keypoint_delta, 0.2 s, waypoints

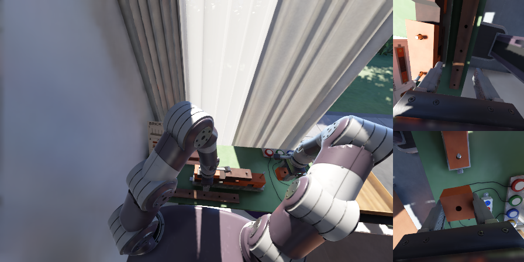R 455 673 310, 1 100 1, 6 -1 100, 55. L 50 695 273, 0 100 1, -10 1 -99, 65. Base. Camera 888, 0 74 67, 100 0 0

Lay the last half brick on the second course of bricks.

R451470512501499506495501486 L500550491501499498499501498 B500500500
